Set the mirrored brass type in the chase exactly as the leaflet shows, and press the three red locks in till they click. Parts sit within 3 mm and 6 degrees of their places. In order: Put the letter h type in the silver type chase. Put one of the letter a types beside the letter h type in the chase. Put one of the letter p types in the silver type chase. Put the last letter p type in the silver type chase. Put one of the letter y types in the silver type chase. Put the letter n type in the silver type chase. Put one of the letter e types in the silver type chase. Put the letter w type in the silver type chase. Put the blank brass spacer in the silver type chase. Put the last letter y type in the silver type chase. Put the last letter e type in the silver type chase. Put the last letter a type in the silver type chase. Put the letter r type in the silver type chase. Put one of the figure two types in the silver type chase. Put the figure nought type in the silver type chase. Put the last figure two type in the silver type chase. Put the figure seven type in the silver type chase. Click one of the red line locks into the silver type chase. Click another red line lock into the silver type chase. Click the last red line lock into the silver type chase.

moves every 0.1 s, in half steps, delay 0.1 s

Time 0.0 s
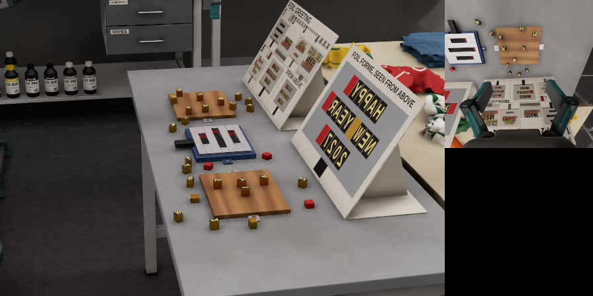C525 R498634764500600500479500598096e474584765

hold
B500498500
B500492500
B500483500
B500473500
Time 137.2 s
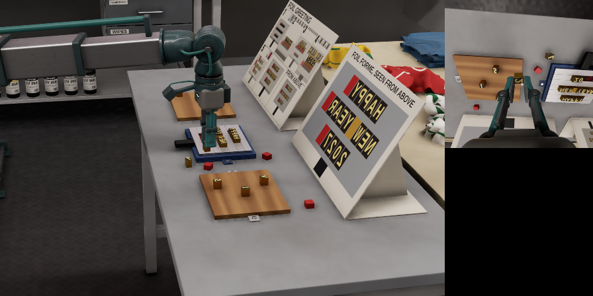C525 R499677646500600500464500593017e474623647

R490500625500400500500
R490500625502400500500
R490500625502400500500
R490502625502400500500
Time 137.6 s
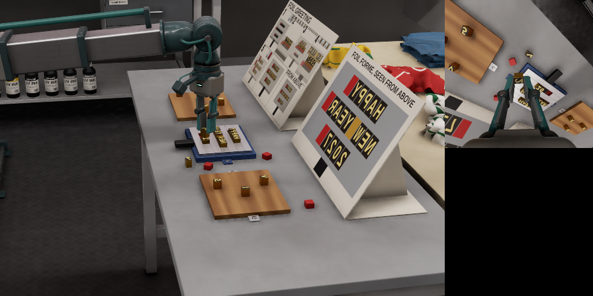C525 R497677667500600500418500558017e472623666

R488508622500402500500
R491526611500410500500
R492546594500424500500
R495560564500448500500
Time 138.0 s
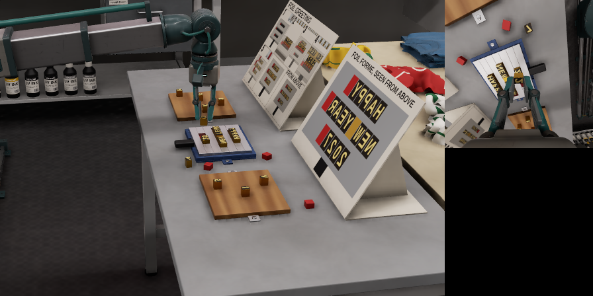C525 R495678685500600500401500511017e471624683

R496564538502470500500
R498550518502486500500
R499532506
R500518502
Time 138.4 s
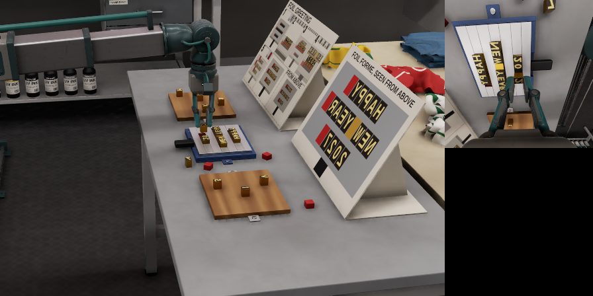C525 R495687696500600500402500482017e470632691

hold
hold
hold
hold
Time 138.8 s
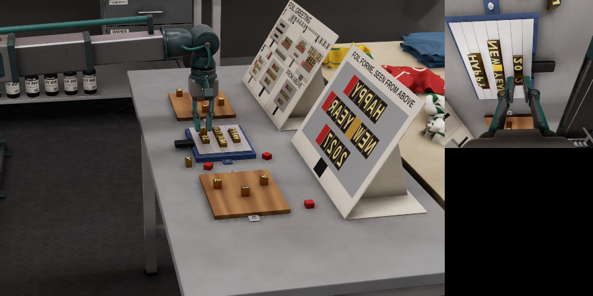C525 R494690696500600500402500480017e470634691

R501502496
R501504494
R502506492
R501508494
R501510496
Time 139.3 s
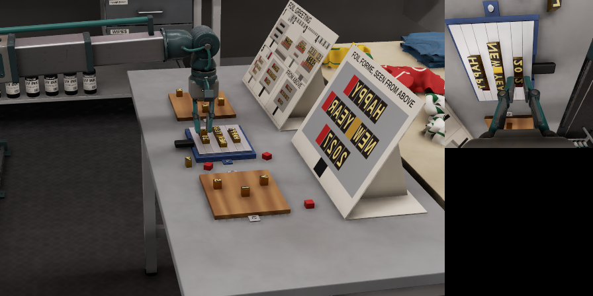C525 R495691696500600500402500480017e470635690

R500512498
R500512498
R500510498
R500508498
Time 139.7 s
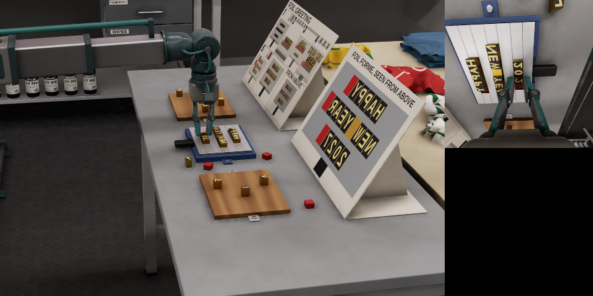C525 R495693695500600500402500480017e470637690

R500504498
R500502498500500500510
hold
R500500500
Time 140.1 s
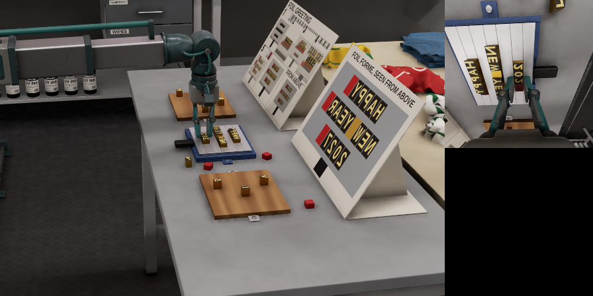C525 R495694695500600500402500480017e471637689

hold
hold
hold
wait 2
R500488500
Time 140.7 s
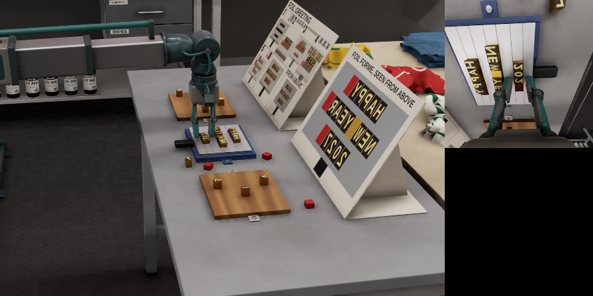C525 R495694695500600500402500480027e471637689

R498472498500502500500
R496446491500512500500
R494428480500526500500
R489428463500550500500
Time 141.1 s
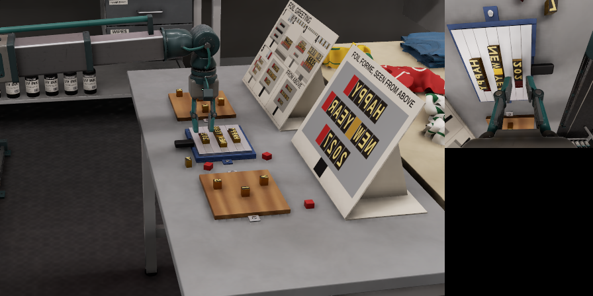C525 R495688694500600500401500484027e470634689

R483442445500572500500
R479466434500588500500
R476484428500596500500
R477496426500598500500
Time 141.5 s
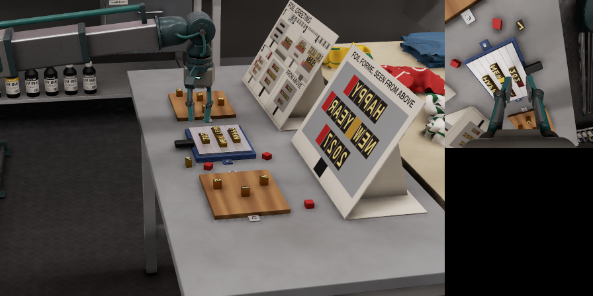C525 R492679685500600501403500524027e468625682

R477500426500600502500
R477502424500600502500
R479508426500598502500
R480526430498592500500
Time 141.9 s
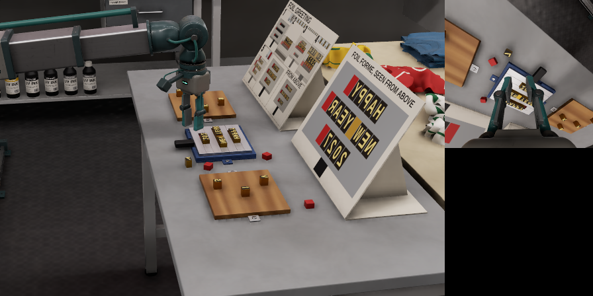C525 R488679673500600501431499573027e464625671

R480544439498584500500
R485558454498562500500
R492560472500538500500
R497548487
